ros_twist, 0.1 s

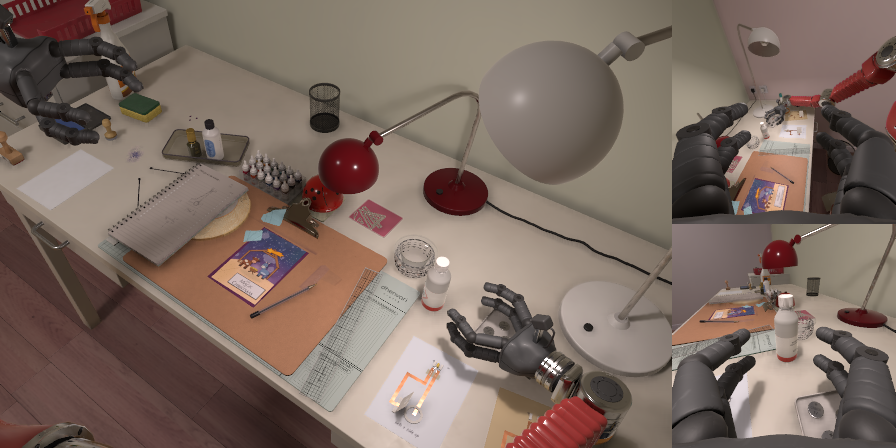R 554 -489 83, 61 78 -13, 79 -62 0, 73, tips 18 -45 147, 18 44 147, -18 44 147, -18 -44 147. L 476 39 463, -10 -98 -17, -98 13 -18, 82, tips 18 49 146, 18 -49 147, -18 -49 147, -18 49 147. Camera -9 -373 838, 67 16 -72, 24 -97 2

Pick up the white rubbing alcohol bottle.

right_twist: {linear: {x: 0.070, y: 0.080, z: -0.057}, angular: {x: 0.00, y: 0.00, z: 0.00}}
right_gripper: {position: 0.071}
right_thumb: {thumb_x: 0.000, thumb_y: 0.021, thumb_z: 0.000}
right_index: {index_x: 0.000, index_y: -0.031, index_z: 0.000}
right_middle: {middle_x: 0.000, middle_y: -0.031, middle_z: 0.000}
right_ring: {ring_x: 0.000, ring_y: 0.031, ring_z: 0.000}
left_twist: {linear: {x: 0.000, y: 0.000, z: 0.000}, angular: {x: 0.00, y: 0.00, z: 0.00}}
left_gripper: {position: 0.082}
left_thumb: {thumb_x: 0.000, thumb_y: 0.000, thumb_z: 0.000}
left_index: {index_x: 0.000, index_y: 0.000, index_z: 0.000}
left_middle: {middle_x: 0.000, middle_y: 0.000, middle_z: 0.000}
left_ring: {ring_x: 0.000, ring_y: 0.000, ring_z: 0.000}
